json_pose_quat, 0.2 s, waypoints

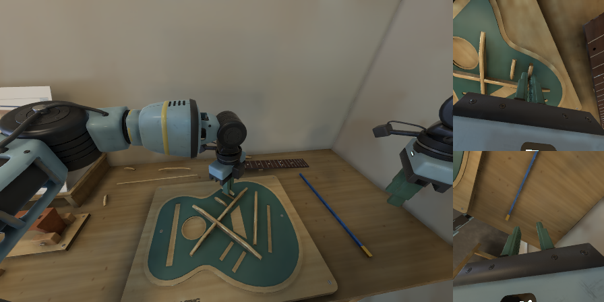R 503 -333 125, 0 0 -100, 88 -47 0, 33. L 530 66 38, 0 1 -100, 89 -46 -1, 6. Base. Camera 208 15 411, 81 14 -57, 17 -99 0
{"right": {"position": [0.503, -0.333, 0.125], "rotation": [0.001, -0.856, -0.517, -0.003], "gripper": 0.033}, "left": {"position": [0.530, 0.066, 0.038], "rotation": [0.005, -0.856, -0.517, -0.001], "gripper": 0.006}, "base": [0.000, 0.000, 0.000]}

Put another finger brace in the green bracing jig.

{"right": {"position": [0.504, -0.332, 0.125], "rotation": [-0.002, -0.857, -0.515, 0.002]}, "left": {"position": [0.530, 0.066, 0.032], "rotation": [0.004, -0.856, -0.517, -0.001], "gripper": 0.000}}
